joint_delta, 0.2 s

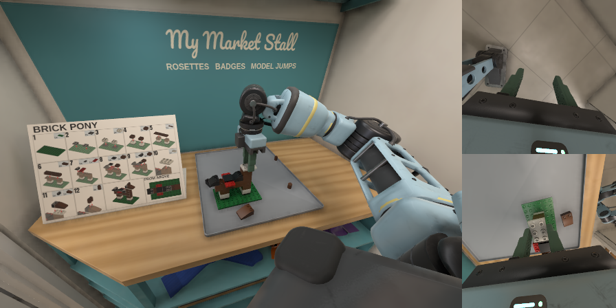R joints 124 72 -75 109 -83 107 -23, 450 -402 992, 0 -1 -100, -88 48 -1, 31. L joints 22 15 -68 26 -134 22 -156, -34 294 260, -32 0 -95, 1 100 -1, 60. Torso joints 361. Base. Head -45 31. Camera 192 -62 1286, 61 -61 -51, -71 -71 0

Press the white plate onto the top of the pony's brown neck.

R486503492499493487495471 L499504499510490505512500 B500500500
